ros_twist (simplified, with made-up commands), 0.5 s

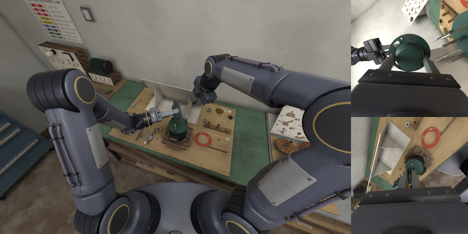R 484 -106 359, 27 13 -95, -90 -32 -30, 11. L 460 4 309, 34 -94 -1, 52 20 -83, 75. Base. Head 0 52. Camera 49 -1 792, 62 0 -79, 0 -100 0

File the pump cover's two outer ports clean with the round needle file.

right_twist: {linear: {x: -0.008, y: -0.012, z: -0.001}, angular: {x: 0.00, y: 0.00, z: 0.00}}
right_gripper: {position: 0.000}
left_twist: {linear: {x: 0.001, y: 0.002, z: 0.000}, angular: {x: 0.13, y: -0.32, z: 0.01}}
left_gripper: {position: 0.065}
cmd_vel: {linear: {x: 0.000, y: 0.000}, angular: {z: 0.000}}
head: {pan: 0.00, tilt: 0.00}
